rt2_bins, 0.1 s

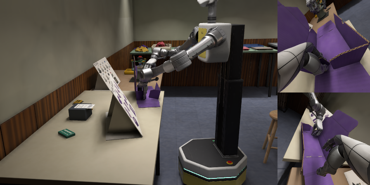R 500 -192 908, 13 17 -98, 57 79 21, 75, tips 11 6 134, 25 97 135, 7 96 135, -11 98 131. L 581 97 798, 1 0 -100, -24 97 0, 0, tips 17 -40 134, 24 -53 135, 6 -53 133, -11 -53 131. Base. Camera 695 1998 1385, -4 -96 -28, -100 5 -3

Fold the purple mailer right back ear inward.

0 126 125 127 129 127 125 70 128 128 128 128 128 128 128 128 128 128 128 128 128 128 128 128 128 128 255 128 128 128 128 128 128 128 128 128 128 128 128 128 128 128
